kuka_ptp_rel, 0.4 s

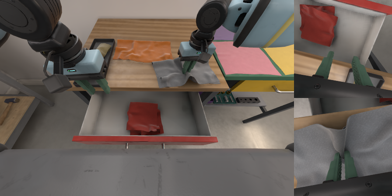R joints 140 36 -103 96 100 -83 53, 561 -176 795, 0 1 -100, -10 100 1, 9. L joints 152 44 -101 126 110 -81 79, 412 150 861, 0 -8 -100, 1 100 -8, 40. Torso joints 241. Base. Head 0 60. Camera 230 0 1123, 50 0 -87, 0 -100 0

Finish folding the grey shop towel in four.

R: PTP_REL {A1 1.19, A2 0.02, A3 1.08, A4 -0.30, A5 1.12, A6 -1.74, A7 -0.22}
R: GRIP(5.2)
